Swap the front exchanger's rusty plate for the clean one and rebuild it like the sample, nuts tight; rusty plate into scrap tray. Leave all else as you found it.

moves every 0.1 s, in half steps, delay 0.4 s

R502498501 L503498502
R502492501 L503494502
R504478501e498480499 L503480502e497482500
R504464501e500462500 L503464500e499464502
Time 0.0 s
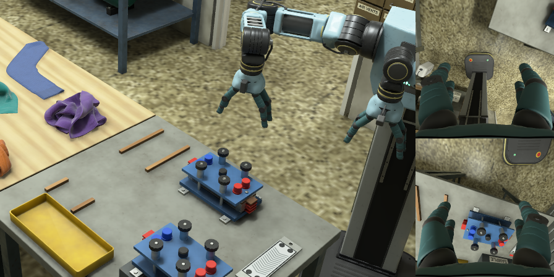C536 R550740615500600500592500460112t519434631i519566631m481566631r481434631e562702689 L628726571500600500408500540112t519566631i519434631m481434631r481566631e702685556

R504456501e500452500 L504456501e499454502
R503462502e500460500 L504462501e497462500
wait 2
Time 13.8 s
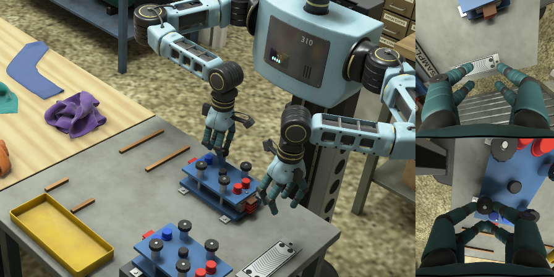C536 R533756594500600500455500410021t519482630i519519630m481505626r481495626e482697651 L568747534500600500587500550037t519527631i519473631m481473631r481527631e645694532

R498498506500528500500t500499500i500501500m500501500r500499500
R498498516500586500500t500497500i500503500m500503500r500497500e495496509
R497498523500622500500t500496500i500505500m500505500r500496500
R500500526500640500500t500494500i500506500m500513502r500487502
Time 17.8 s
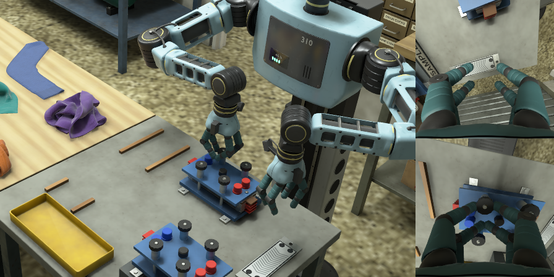C536 R534756588500600500585500448022t518481630i519520631m481506626r481494626e488712648 L568747534500600500587500550037t519527631i519473631m481473631r481527631e645694532

R522498515500352500500t500507498i500491497m500504501r500496501
R519498518500354500500t500505499i500493498m500506502r500494502
R515500522500354500500i500495498m500507502r500494502
R511500524500352500500t500504499i500495499r500495502
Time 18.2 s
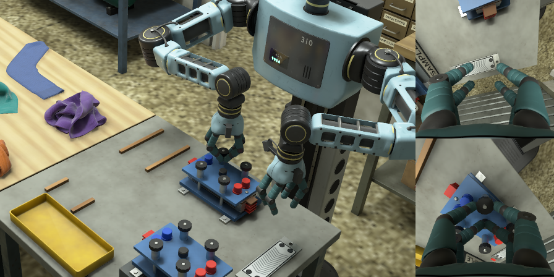C536 R537756587500600500600500500023t518481631i519520631m481507627r481493627e488709645 L568747534500600500587500550037t519527631i519473631m481473631r481527631e645694532

R505500527500352500500
R499498527500352500500t500506498i500493498m500499500r500501500
R495498526500354500500t500508498i500490497m500496499r500504499
R490500525500354500500m500495498r500505498
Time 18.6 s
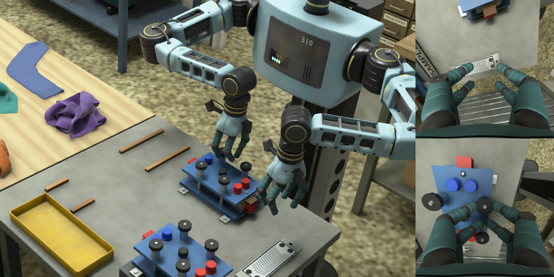C536 R541756589500600500562500578024t519480631i519520631m481511629r481489628e488706644 L568747533500600500587500550037t519527631i519473631m481473631r481527631e645694532

R485500522500354500500r500503499
R481500518500352500500t500507498i500491498m500499500r500500499
R479498514500352500500t500506498i500493498m500503501r500497501
R475498509500352500500t500505498i500494498m500504501r500496501
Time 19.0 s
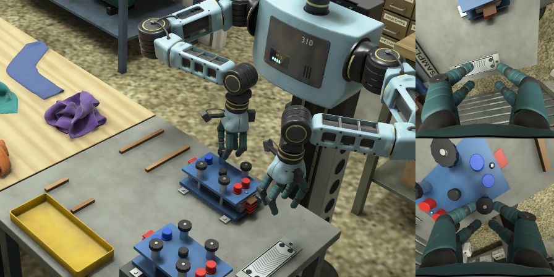C536 R541756593499600500467500594024t519480631i519520631m481513629r481487630e486703646 L568747533500600500587500550037t519527631i519473631m481473631r481527631e645694532

R475500503500354500500i500495498m500504501r500496501
R476500499500354500500i500494498m500502500r500498500
R478498493500354500500t500509498i500489497m500496499r500504499
R481498488500352500500t500512496i500484494m500490496r500510496
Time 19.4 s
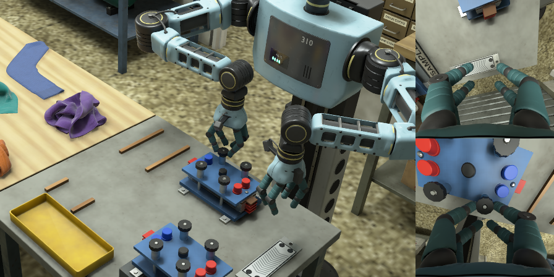C536 R539756596500600499410500544024t519480631i519520631m481510628r481489628e484700650 L568747534500600500587500550037t519527631i519473631m481473631r481527631e645694532

R485498483500352500500t500515495i500480493m500487495r500514495e502480491
R489500481500352500500t500513495i500482493m500491496r500509496
R493498479499352502500t500511497i500485495m500498500r500502500
R499498479499356502500t500509497i500488496m500502501r500498501
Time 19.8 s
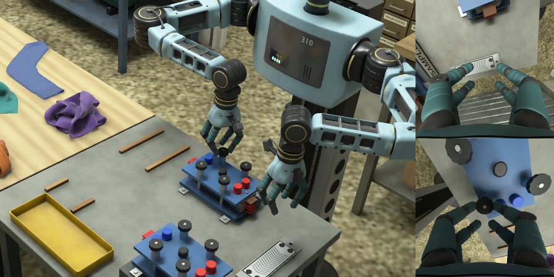C536 R534756596500600500415500448024t519480631i519520631m481514629r481486629e482698652 L568747534500600500587500550037t519527631i519473631m481473631r481527631e645694532

R504498482500374500500t500507498i500490497m500504502r500496502
R504500488500406500500t500505499i500493498m500503501r500497501
R502500497500466500500t500502500i500498500m500500499r500500499
R499500507500530500500t500499500i500501500m500499499r500501499
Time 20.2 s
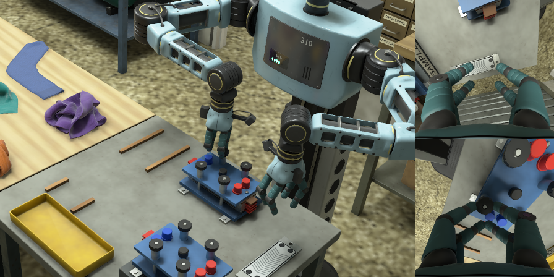C536 R532756593500600500487500401023t519481631i519520631m481506627r481494627e483695651 L568747534500600500587500550037t519527631i519473631m481473631r481527631e645694532

R498498516500586500500t500497500i500503500m500501500r500499500
R497500523500622500500t500495499i500505499m500504500r500496500
R501500524499640502500t500494499i500506499m500512502r500488502
R506500525499646502500t500497500i500503500m500513503r500487503
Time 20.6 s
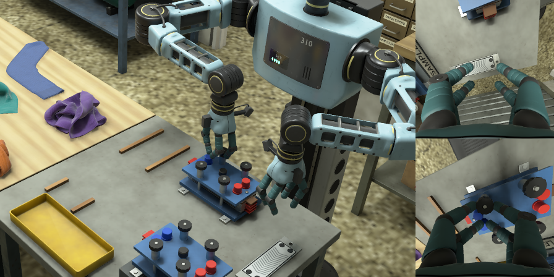C536 R533756590500600500545500411024t519480631i519521631m481509628r481491628e484695648 L568747534500600500587500550037t519527631i519473631m481473631r481527631e645694532

R511498524500646500500i500500501m500511503r500488503
R515498520500648500500t500501500m500507502
R519500518500648500500i500499500m500504501
R521500512500648500500m500503501r500498501
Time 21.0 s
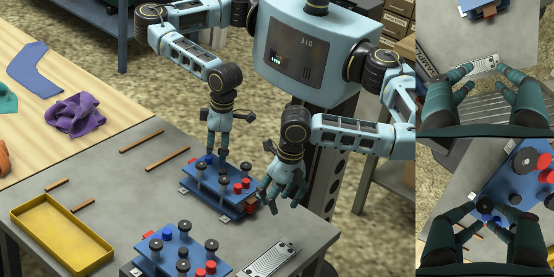C536 R532756593500600500484500401033t519475631i519525631m481512628r481488628e483696651 L568747534500600500587500550037t519527631i519473631m481473631r481527631e645694532

R523500506500646500500
R524498501500646500500r500499500
R522500497500648500500r500499500
R521500493499648502500
